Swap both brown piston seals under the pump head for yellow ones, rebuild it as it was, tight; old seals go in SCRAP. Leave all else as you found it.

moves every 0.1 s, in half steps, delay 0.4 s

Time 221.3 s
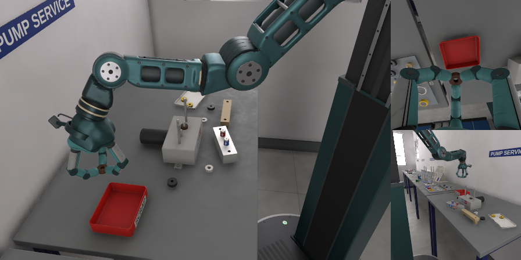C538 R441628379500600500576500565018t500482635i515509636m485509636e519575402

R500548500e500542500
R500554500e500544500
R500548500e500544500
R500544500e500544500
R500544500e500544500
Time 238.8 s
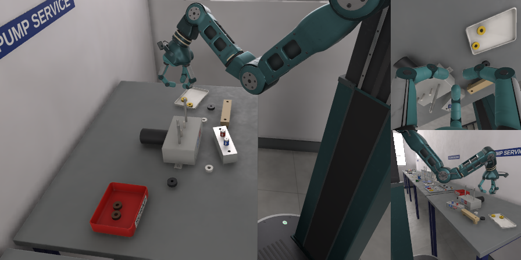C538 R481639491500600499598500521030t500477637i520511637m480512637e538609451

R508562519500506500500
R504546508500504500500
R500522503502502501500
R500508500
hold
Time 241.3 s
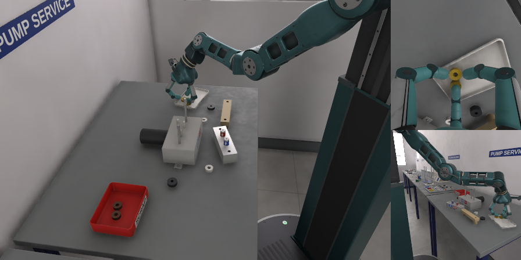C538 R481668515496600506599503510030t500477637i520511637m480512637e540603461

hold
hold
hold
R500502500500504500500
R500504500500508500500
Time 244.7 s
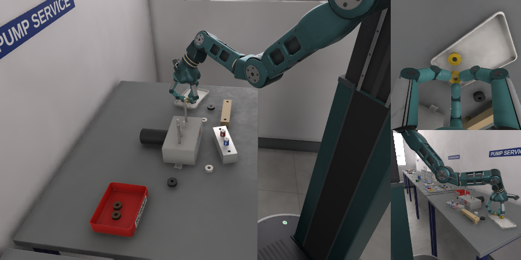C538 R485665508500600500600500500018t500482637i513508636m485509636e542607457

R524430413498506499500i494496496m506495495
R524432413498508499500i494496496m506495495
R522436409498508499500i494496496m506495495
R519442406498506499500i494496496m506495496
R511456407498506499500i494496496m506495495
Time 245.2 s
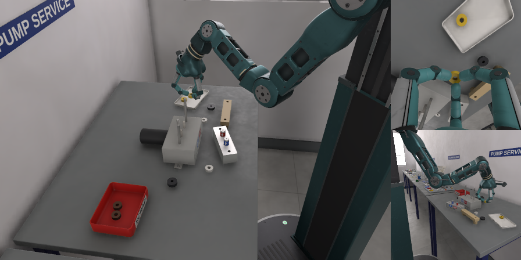C538 R490648490499600501600501496018t500482637i513508637m485509636e548616445

R500474412498506499500
R485502425498504499500
R471528442498504499500t500504497i495496496m505496496
R461552462498504499500t500503498i496497497m504496497
R456562479i496497497m504496497
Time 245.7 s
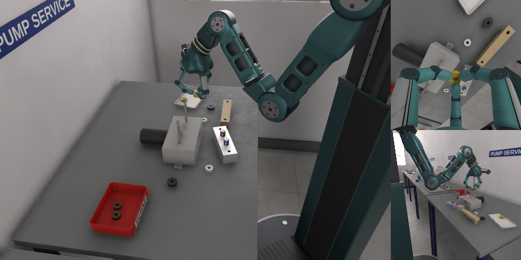C538 R494634466499600501599501489018t500482637i513508637m485509636e550621434

R465554490500502500500t500504498i496496497m504496497
R476538499i495496497m505495496
R487520500i496496497m504496496
Ri496496497m504496497
Ri496496497m504496497
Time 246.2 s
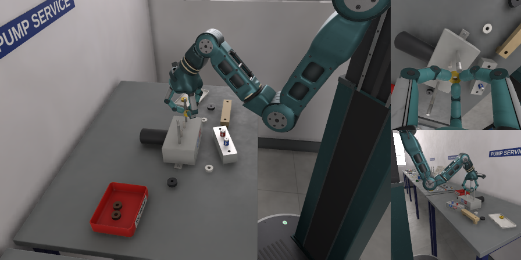C538 R486644454501600500599499486018t500482637i513508637m485509636e551623426

Ri496496497m504496497
Ri496496497m504496497
R502502501502500501500i496496497m504496497
R503506502506500502500i496496497m504496497
R503512502i497496497m504496497
R500512500i497496497m504496497
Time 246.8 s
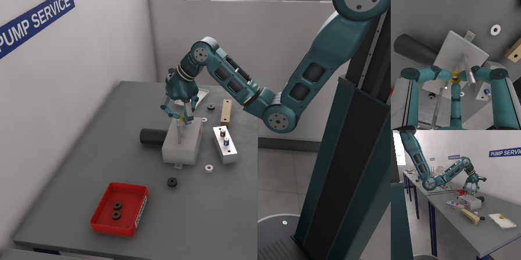C538 R483648454500600500599500485018t500482637i513508637m484509636e552623425

R500508500i497496497m504496496
Ri497496498m504496497
Rt500504497i496496497m505495496
Rt500505497i495495496m505495496
R500504500t500506496i493494494m508493494
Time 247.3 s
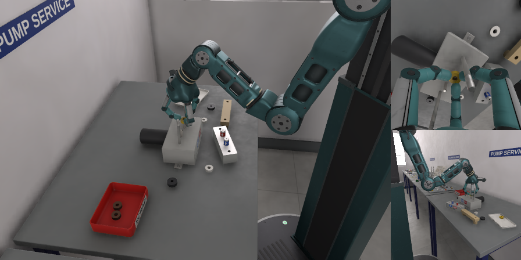C538 R484650455499600503599501485018t500482637i513508637m484509636e553624424

R500510500t500511493i487490489m514490489
R500516500t500515489i482488484m518487484
R500522500i482488484m518487484
R503526500i482488484m518487484
R503530500i482488484m518487484
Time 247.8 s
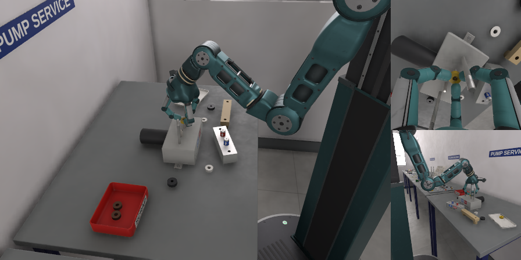C538 R484650455499600503599502485018t500482636i513508636m484509636e553624424

R503532500i482488484m518487484
R503532500i482488484m518487484
R503530500i482488484m518487484
hold
hold
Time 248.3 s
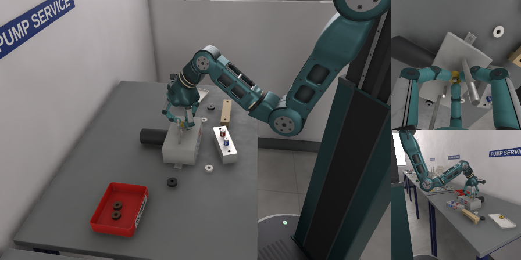C538 R484653455498600503599502485018t500482636i514508636m484509636e555624423

R503512500t500512493i485491489m515491490
R503502500t500504498i494497497m506497497
R503486500t500499500i500500501m500500501
R503472500t500498500i501501500m499501500
R506458499t500498499i502501499m498501499
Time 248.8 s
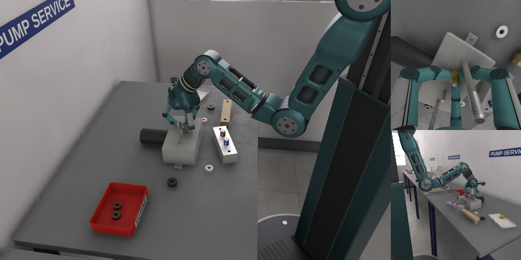C538 R484656455498600504599503486018t500482636i514508636m484509635e556625423

R514456498t500496500i506504500m496503500
R533450500500498500500t500496500
R550444503500496500500
R562440515498494499500i502501500
R566440528498494499500
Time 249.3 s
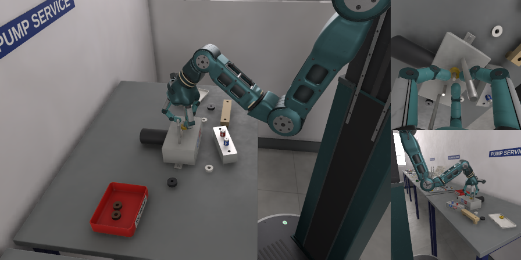C538 R484651455499600503599501485020t500480636i514508636m484509636e554624424

R553458546500494497500
R532480563500492497500
R506506580498492499500
R486528593498490499500
R473544598498490499500
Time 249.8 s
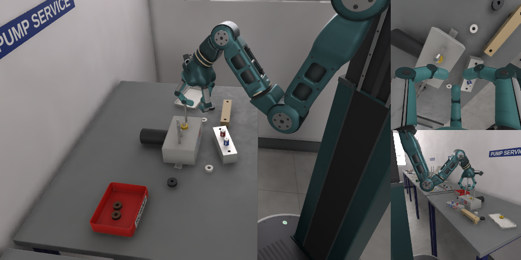C538 R497636457498600503599502489029t500477636i520511636m480511636e555624427

R464550596498490499500
R458556591500490500500
R453560587500490500500
R453562585500490500500
R453560585502492501500
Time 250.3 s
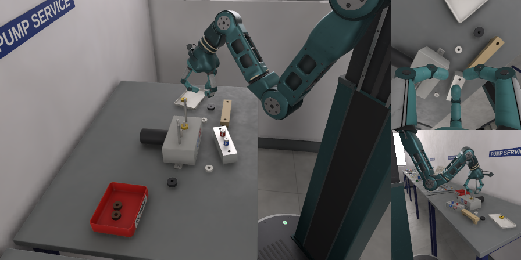C538 R498639479499600501600501497030t500476636i520511636m480511636e552620438

R457556578502494501500
R464550570502494501500
R473538555
R484524538502498501500
R491512518
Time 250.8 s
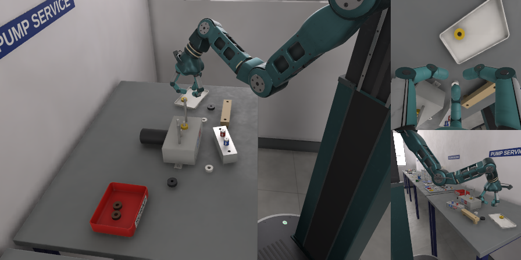C538 R487654502501600499600499506030t500476636i520511636m480511636e544610453

hold
R500500500
hold
R500500500502498501500
R500506500502494501500
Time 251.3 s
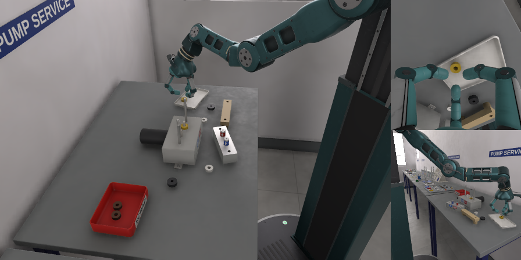C538 R481663515501600499600499509030t500476636i520511636m480511636e537598464

R501510498500490500500
R498516499500490500500
R498520499500494500500
R500526500500496500500
R500526500
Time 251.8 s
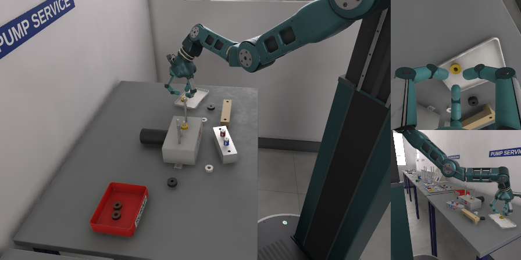C538 R481664515500600500599500511030t500476636i520511636m480511636e538599464

R501518498
hold
Rt500500501
hold
Rt500502501i498499500m502499500
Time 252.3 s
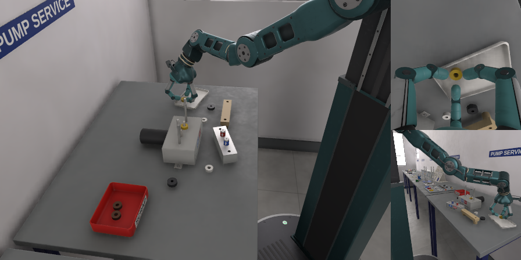C538 R481669515500600500599500517030t500476636i520511636m480511636e536596466

Rt500504501i496498500m504498500
Rt500504501
Rt500504500i496498500m504498500
Rt500503500i496498500m504498500
Rt500499500i499500500m501500500
Rt500500499i497498498m502499499
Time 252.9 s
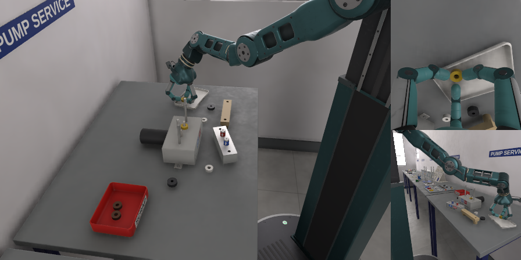C538 R481670515500600500599500517024t500480636i517510636m483510636e536596466

R500502500t500501499i496498497m502499498
Rt500503499i496497497m503498498
R499500502
R499500502
R498500503t500503498i495497497m504497497
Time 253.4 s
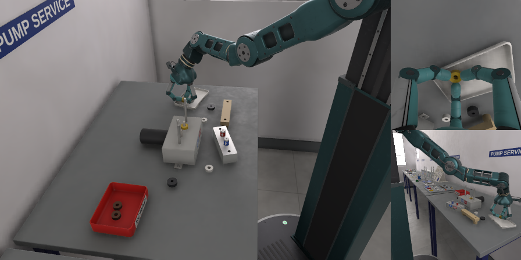C538 R481670515500600500599500517019t500481636i515509636m486508636e536596466

R498500503t500504498m505497497
hold
R500498500t500503499i496497498m504497498
R500494500
R500492500m504497497
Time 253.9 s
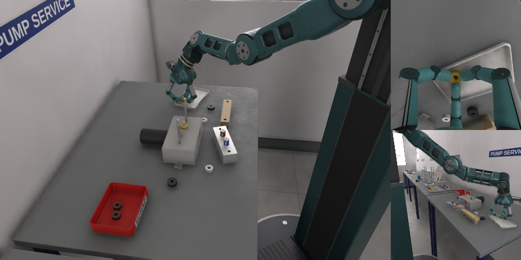C538 R480670515500600500599500517018t500482636i515509636m486508636e536595467

R500494500
hold
hold
R500498500
R500490500e500492500
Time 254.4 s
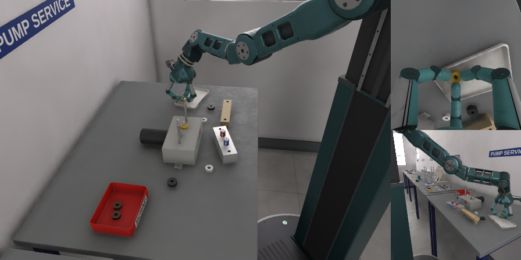C538 R480669516500600500599500517018t500482636i515509636m486508636e536594467

R500478500e500478500
R500464500e501466498
R501452498e502464497
R501450498e502462497
R500452500e501460498
R500456500e500460500
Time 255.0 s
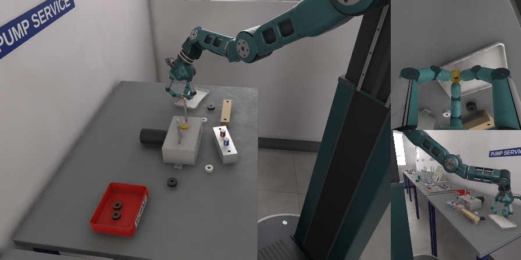C538 R480665516500600500599500517018t500482636i515509636m486508636e536593467

R500460500e500460500
R501462498e500460500
R500462500e500458500
R500462500e500458500
R498460499e500460500
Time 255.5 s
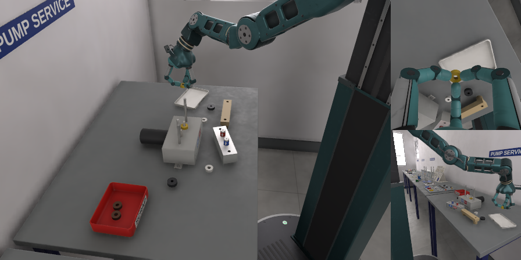C538 R480653516500600500599500517018t500482636i515509636m486508636e536583466

R498460499e500460500
R500466500e499458502
R500478500e498460503
R500492500
hold
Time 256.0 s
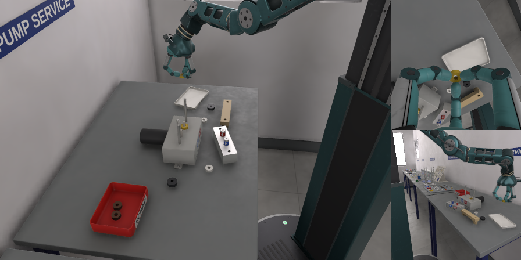C538 R480642515500600500599500517018t500482636i515509636m486508636e536572467

hold
hold
hold
R501494486500502500500
R502488468
